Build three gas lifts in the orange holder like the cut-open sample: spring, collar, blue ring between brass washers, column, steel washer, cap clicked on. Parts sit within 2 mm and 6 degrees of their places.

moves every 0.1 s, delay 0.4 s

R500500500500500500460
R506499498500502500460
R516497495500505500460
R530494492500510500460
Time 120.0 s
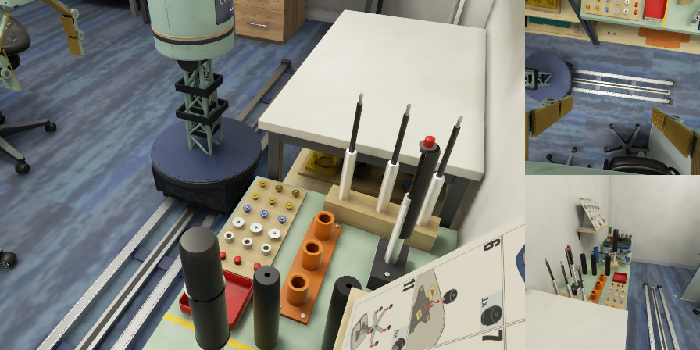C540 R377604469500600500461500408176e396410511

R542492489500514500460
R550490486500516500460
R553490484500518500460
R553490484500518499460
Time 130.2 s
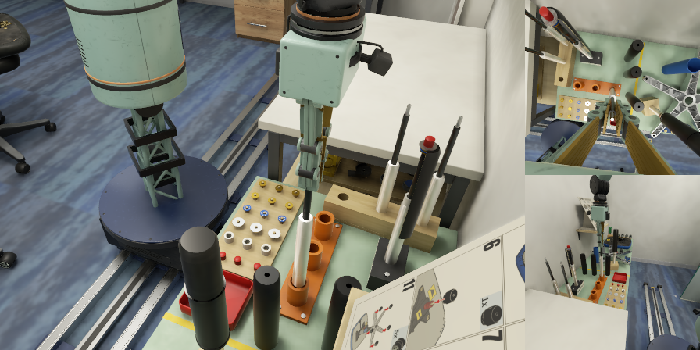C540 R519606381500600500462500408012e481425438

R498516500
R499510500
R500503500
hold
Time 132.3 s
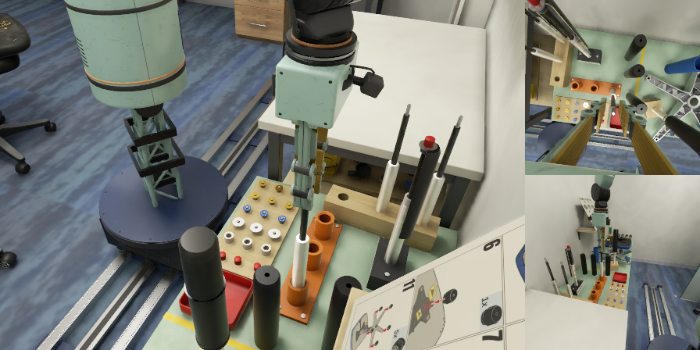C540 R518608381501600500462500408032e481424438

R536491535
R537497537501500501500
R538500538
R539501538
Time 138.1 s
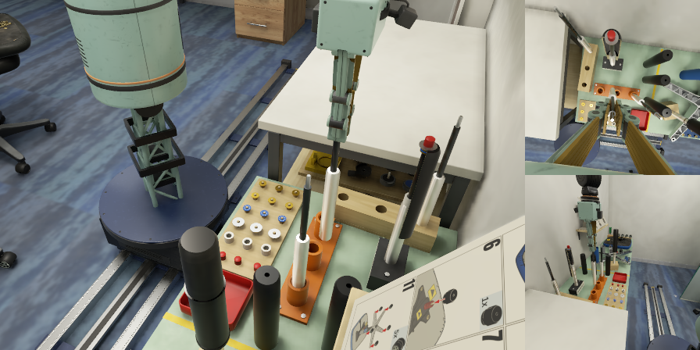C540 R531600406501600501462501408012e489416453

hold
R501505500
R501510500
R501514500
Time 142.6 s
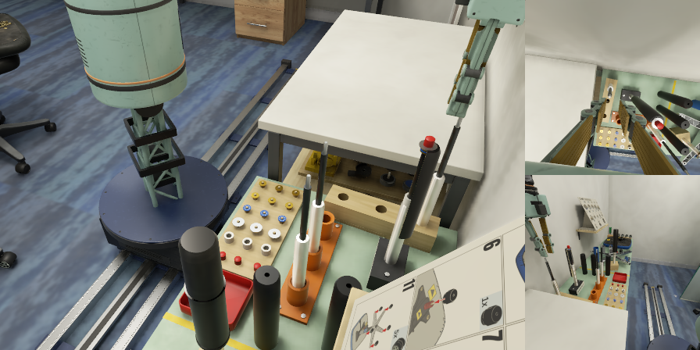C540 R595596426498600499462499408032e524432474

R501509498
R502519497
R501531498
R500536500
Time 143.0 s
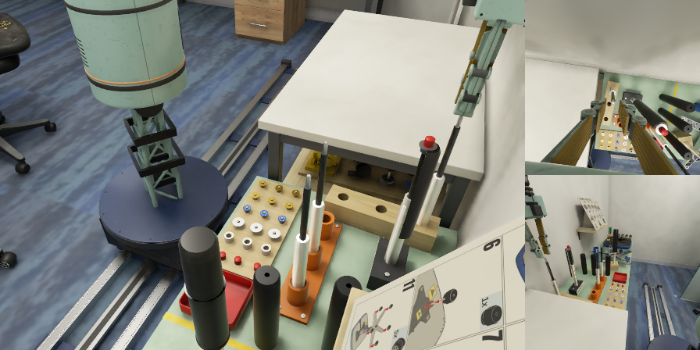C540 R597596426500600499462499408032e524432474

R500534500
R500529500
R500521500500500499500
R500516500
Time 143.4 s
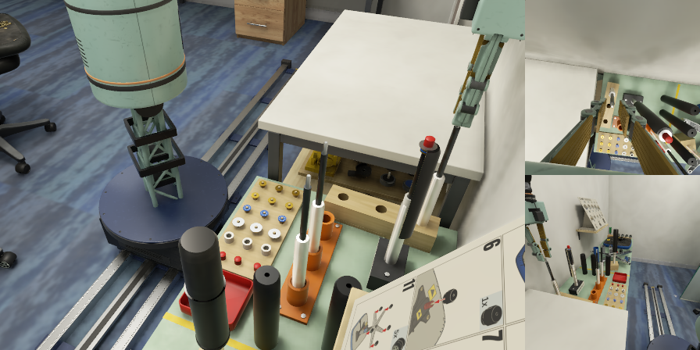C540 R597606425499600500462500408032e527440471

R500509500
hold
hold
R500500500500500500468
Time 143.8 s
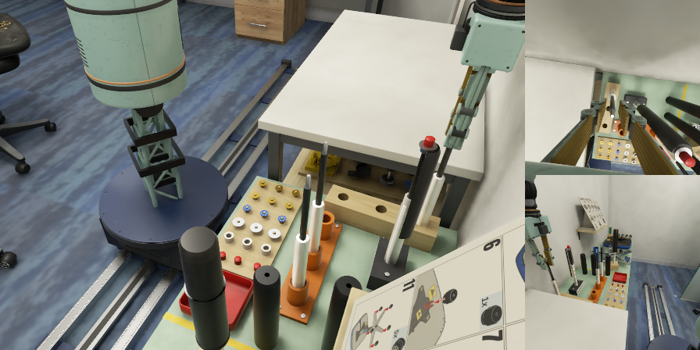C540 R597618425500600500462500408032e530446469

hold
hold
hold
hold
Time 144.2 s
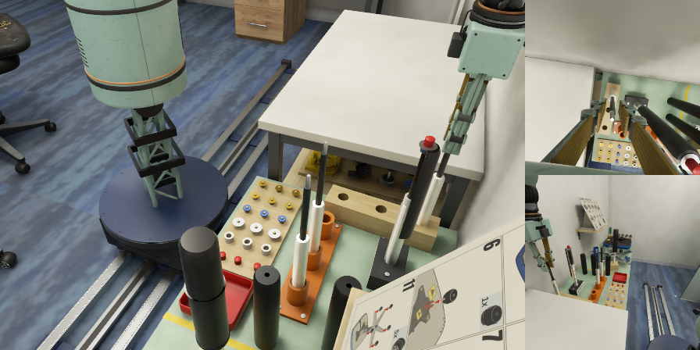C540 R597618425500600500462500408032e530446469

hold
R500498500
R500491500
R500481500
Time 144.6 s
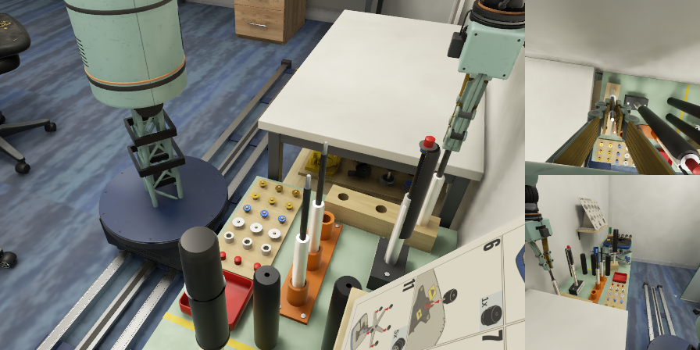C540 R597618425500600500462500408012e530446469

R500468500
R499460500
R496461500
R491469500
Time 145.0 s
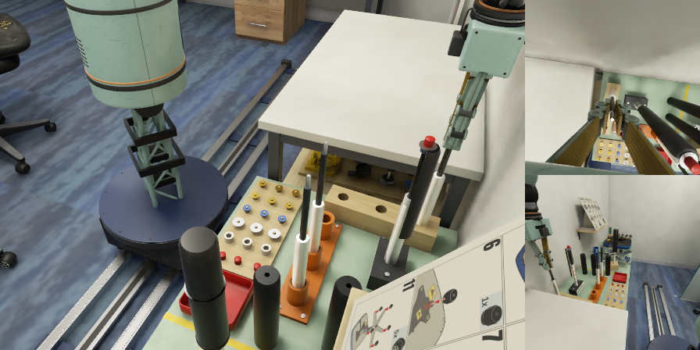C540 R597615425500600500462500408012e529444469

R477482501
R463491501
R452497501
R446500501
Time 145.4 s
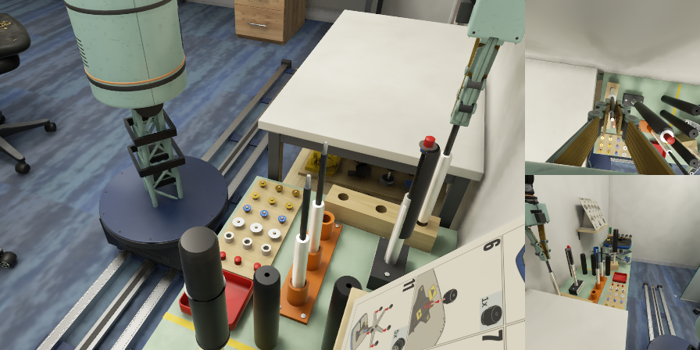C540 R595600425501600500462500408012e524434472

R444501502
R443501501
R443501502
R445501502
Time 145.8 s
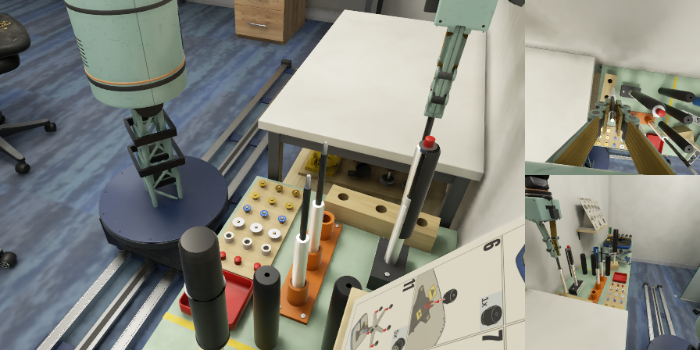C540 R577599426502600499461500408012e514423471

R450501502
R458501501
R469501500
R479500501
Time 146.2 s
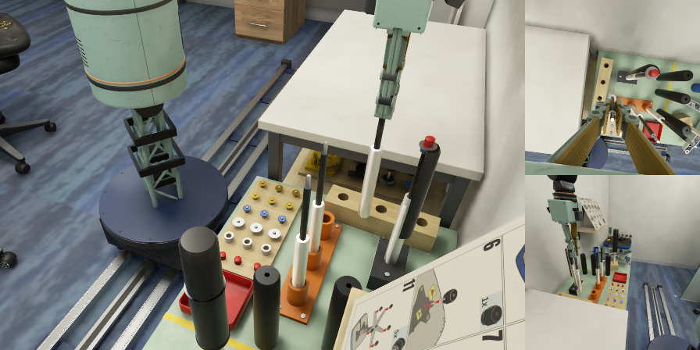C540 R553600427502600499462500408012e503415468

R491499500
hold
hold
R500499500
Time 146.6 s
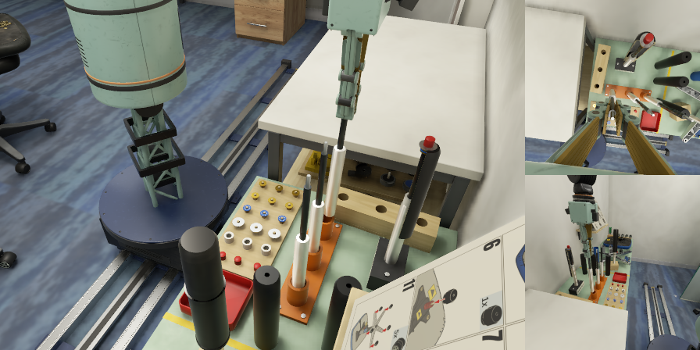C540 R538601427501600500461500408012e497412465

R499500500
R499504500
R500510500500500499500
R500513500499500499500
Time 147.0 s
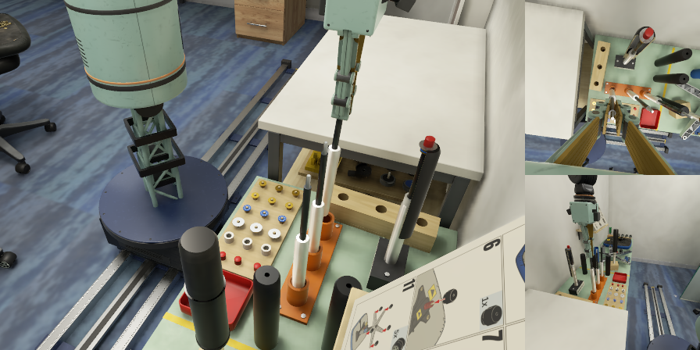C540 R538601427500600500462500408012e497412465

R500514500499500499500
R500520501499500499500
R499530501
R498538502500500500500
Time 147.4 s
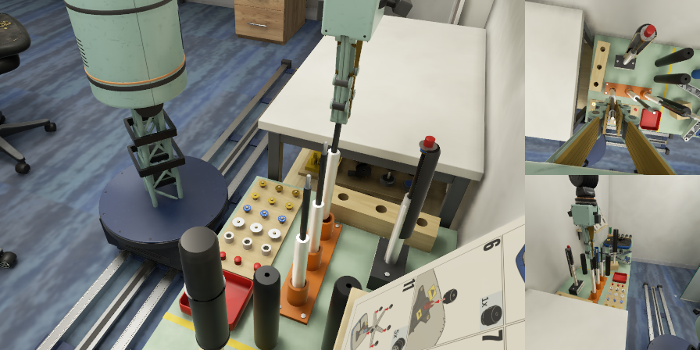C540 R538604427501600499462500408012e498414464

R499536501
R497534503
R497527503
R498520503
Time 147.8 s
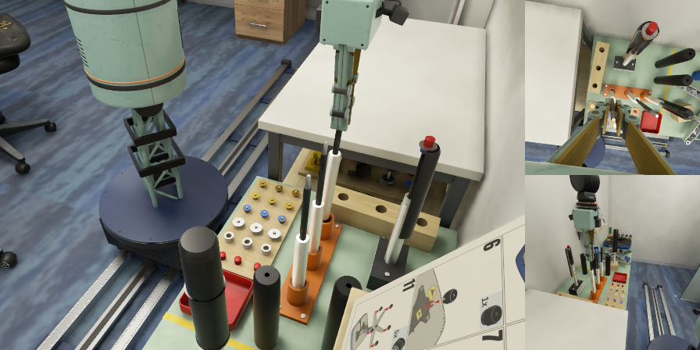C540 R538609426503600498462499408013e500417462

R498516502
hold
hold
R498506502
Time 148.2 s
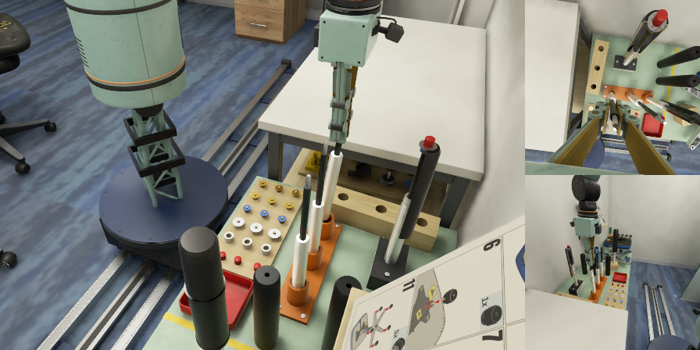C540 R538615426503600498462499408013e503422460

R498500502
R498496502
R499492501
R499491500500500499500
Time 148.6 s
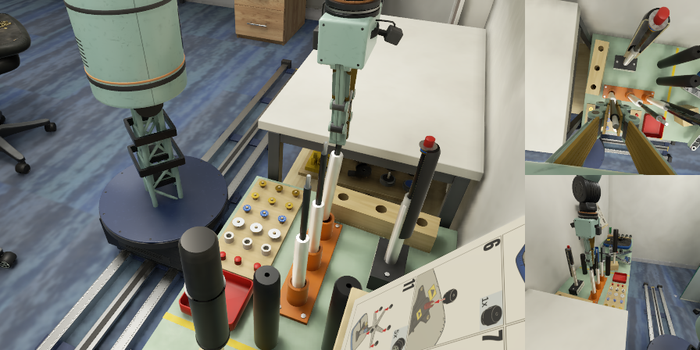C540 R538615427503600498462500408012e503422459

R498494500499500497500
R498497501499500496500
R498497501499500497500
R498497501499500498500
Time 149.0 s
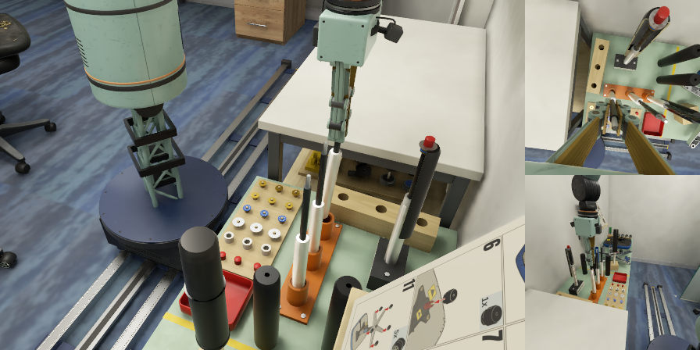C540 R538613427503600498462500408012e502420460

R498498500
R499498500500500499500
hold
hold
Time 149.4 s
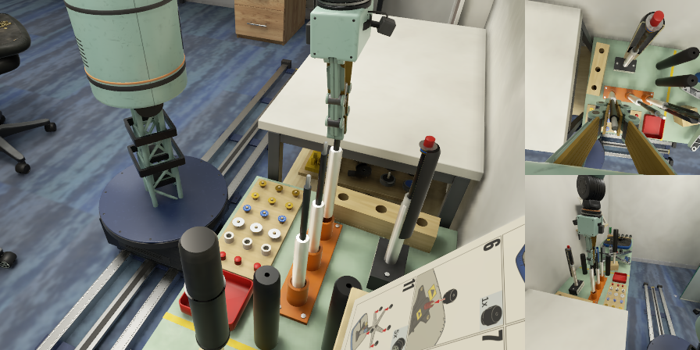C540 R537613427508600496462499408012e499418460

R499499500
hold
hold
R499500500
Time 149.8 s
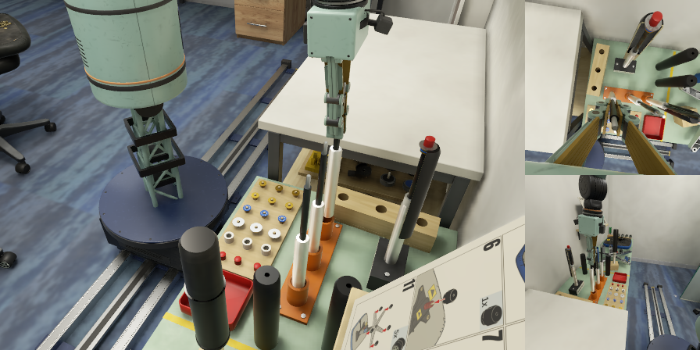C540 R536612427509600496462500408012e499418460

R498502501
R498505501
R499508500
R499510500
R500512500
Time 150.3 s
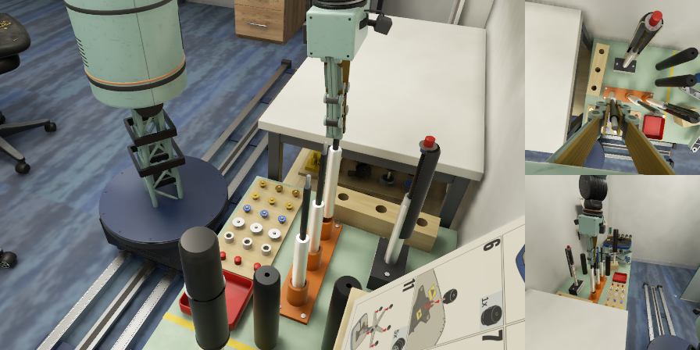C540 R536613427509600496462500408012e499418460

R500515500
R500520500
R500522500
R500521500
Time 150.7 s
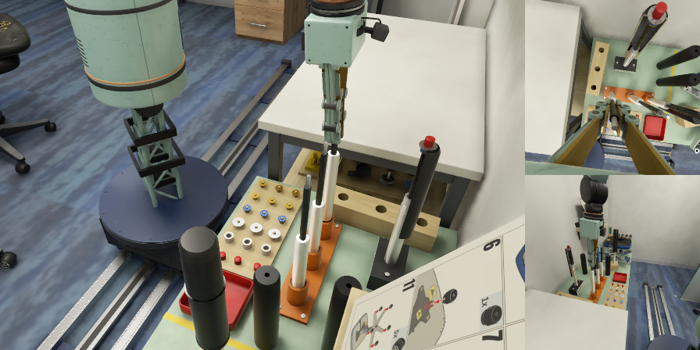C540 R536617428509600496461500408012e501422458

R500516500
R500510499
R500504500
hold
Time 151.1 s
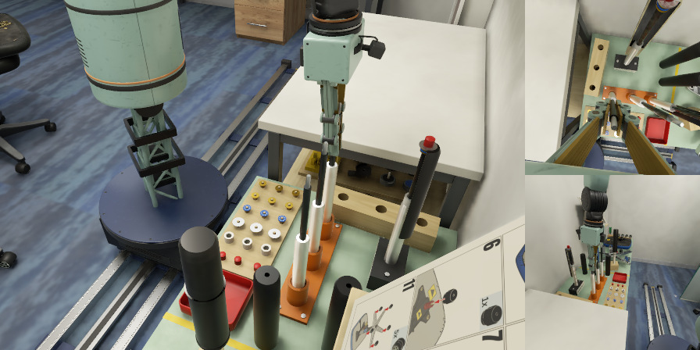C540 R536626428509600496462500408012e505429454

hold
R500500500499500500524
R500500500
hold
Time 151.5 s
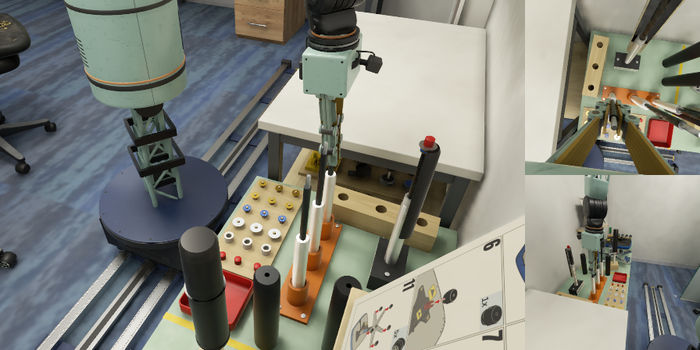C540 R536630427509600496462500408012e506432452

hold
hold
hold
R498500501
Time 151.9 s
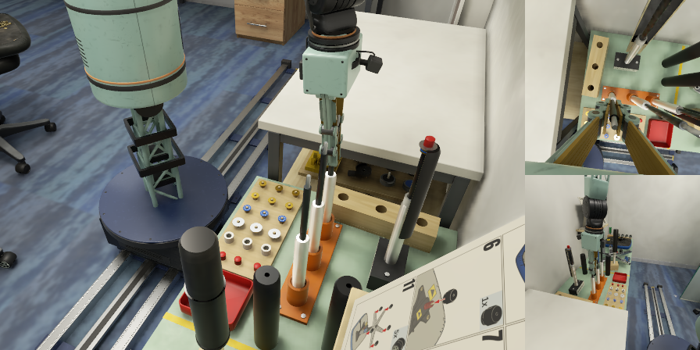C540 R536630427509600496462499408019e506432453

R491499504
R484499506501500501500
R480502506
R479507504501500501500
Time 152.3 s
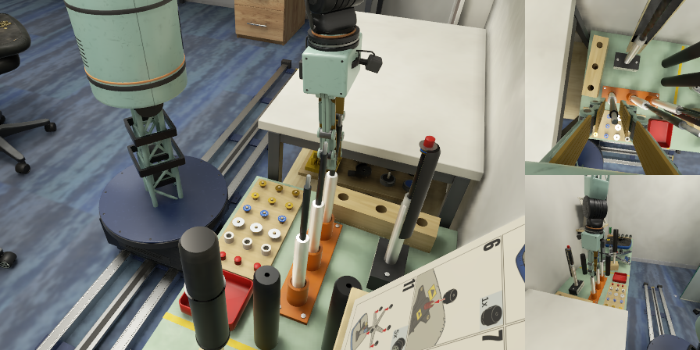C540 R536630428509600495462499408036e506432453

R478509503501500501500
R482509501
R489509499
R492509499500500500500
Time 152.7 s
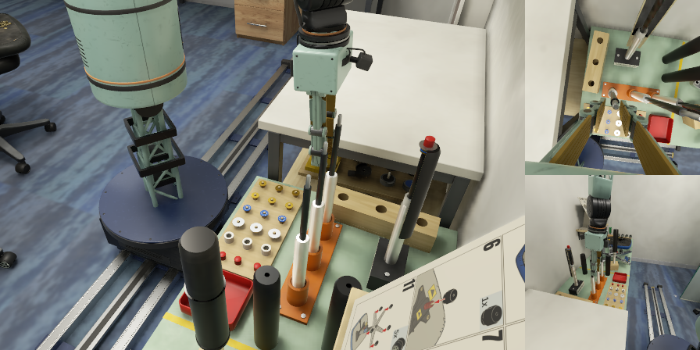C540 R529630429508600496461499408036e504431451

R493509498
R493508498500500500500
R494509498
R495508498
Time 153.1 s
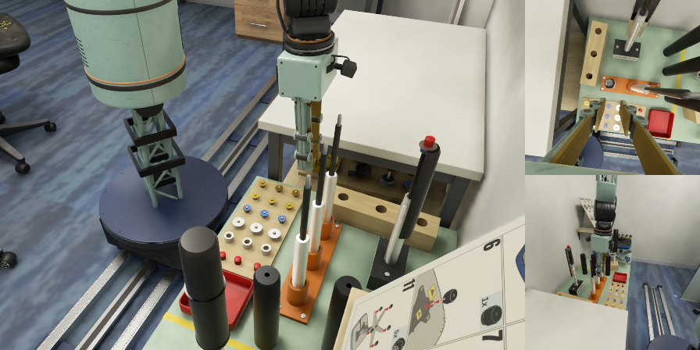C540 R523634429506600497461500408036e503434447

R495508497
R494507497
R494507497
R494508497
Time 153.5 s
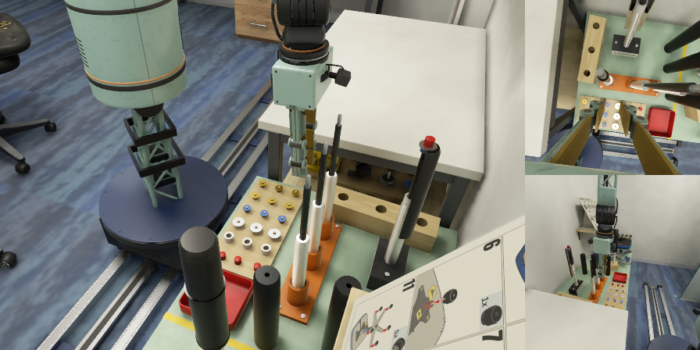C540 R520638428506600498461500408036e502437445

R493512495500500500500
R492515494
R491516493
R491516492
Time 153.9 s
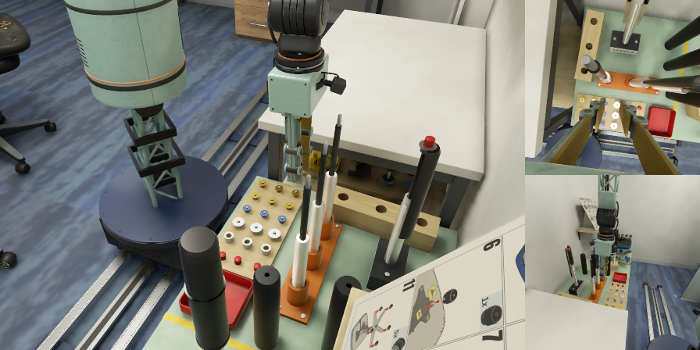C540 R518640427505600498461500408036e502440442

R491517491e497516487
R487525489499500500500e498524480
R482540480499500501500
R472566476501500502500
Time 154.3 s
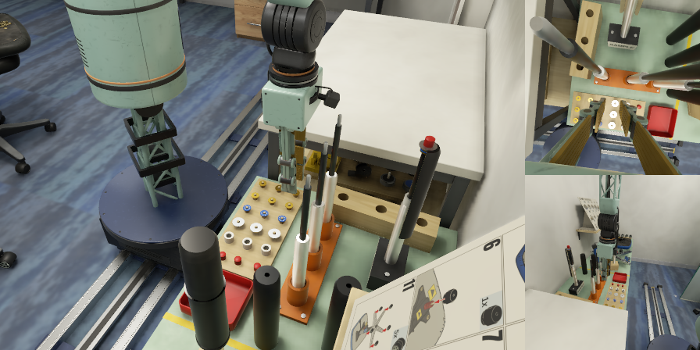C540 R515646424504600499462501408036e501446437

R474563474
R476550479
R484535483
hold
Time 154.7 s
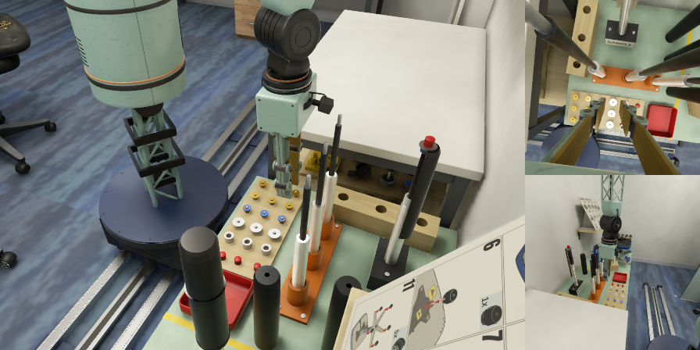C540 R513650422505600499461501408036e500450433

hold
hold
hold
hold
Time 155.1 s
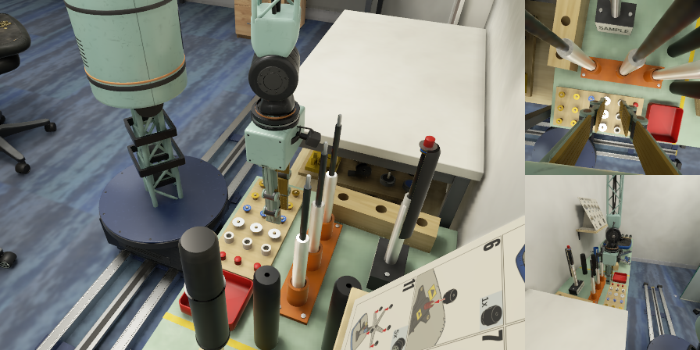C540 R506665417503600501461502408036e497463424

hold
R501500499
hold
hold
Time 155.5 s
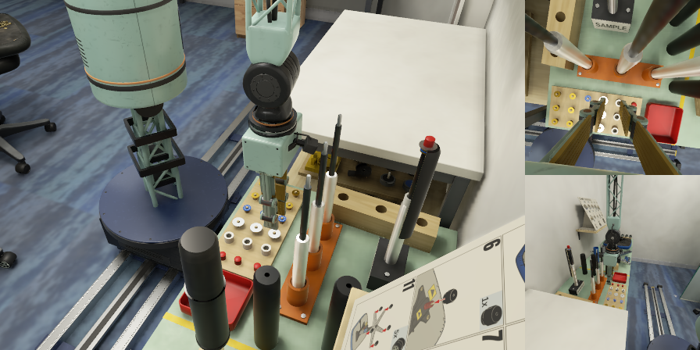C540 R506664416503600500461501408036e498462424

hold
hold
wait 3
R500501500
R499502501
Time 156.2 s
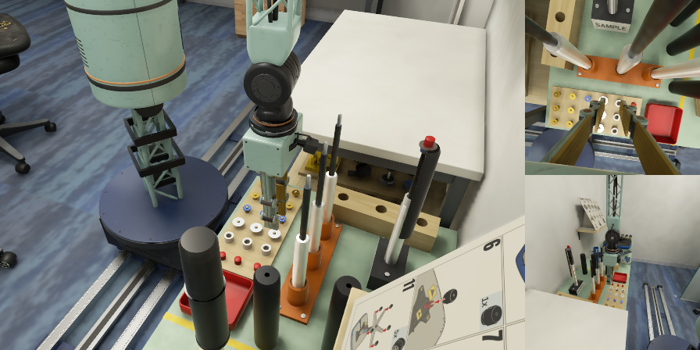C540 R506664416503600500461501408036e498462424

R499502501501500501500
R499501500
R499501500
R499502500
R499503500
R499503500
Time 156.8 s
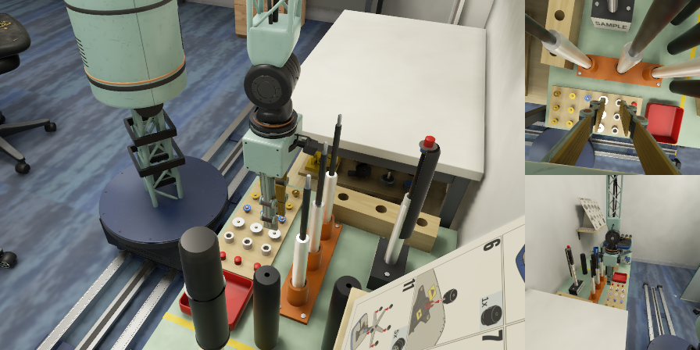C540 R506665416502600500462501408036e498463424

R498502501501500501500
R498502501
R498503500
R498503499
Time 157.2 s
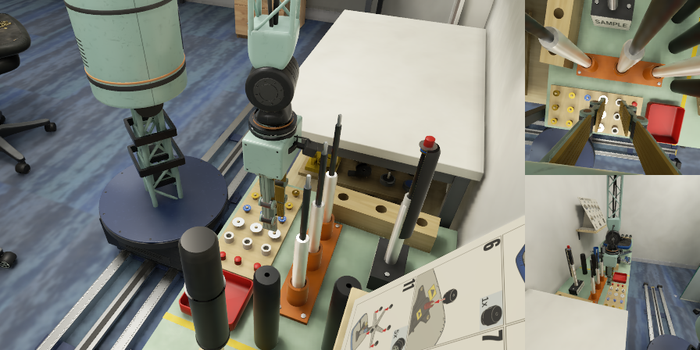C540 R505666416502600501461502408036e498464424

R498503500501500501500
R498503500
R498504500
R497504499501500501500
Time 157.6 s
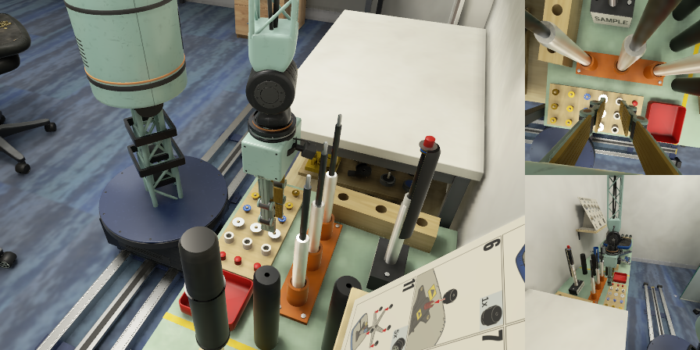C540 R505667417502600501461502408036e498465423

R497504499
R498504499
R498504498
R498503498500500501500
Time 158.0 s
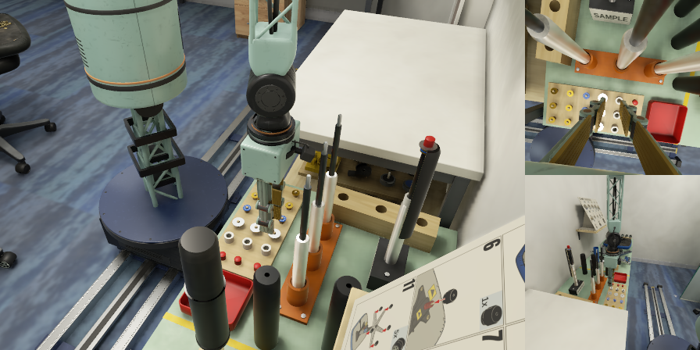C540 R503669417501600502461502408036e498467422

R497503498
R498504497500500501500
R498504497
R499504497
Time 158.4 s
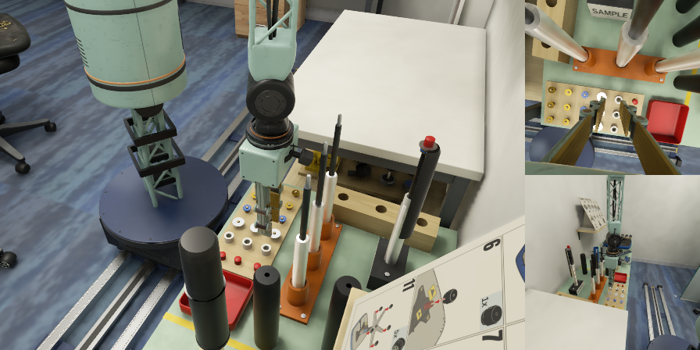C540 R502671416500600502461502408036e498468421

R499503497
R499504497499500501500
R499504498
R500504498
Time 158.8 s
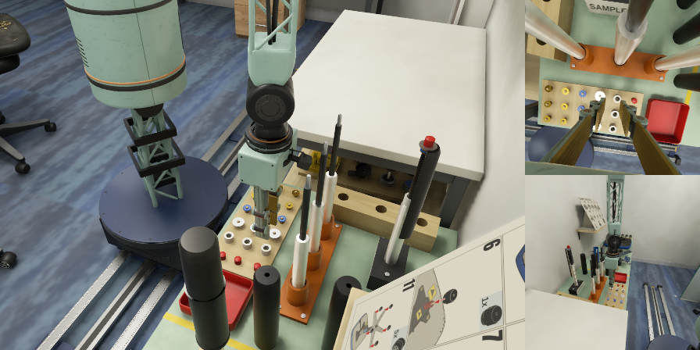C540 R501672415499600502461501408036e498470421

R500504497
R499503497
R500503497
R500503497499500499500
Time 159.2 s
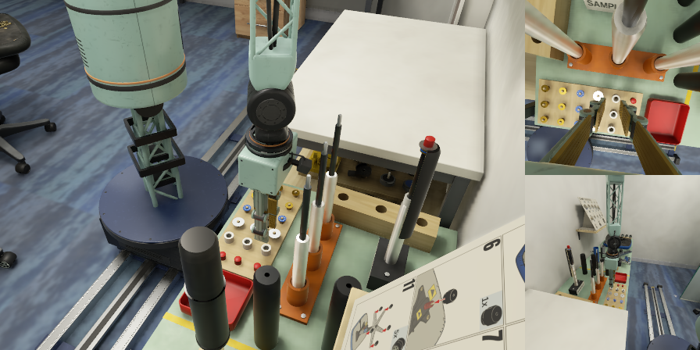C540 R501674414498600502461501408036e498472420

R501504498
R501503498
R501502498498500499500
R501502497
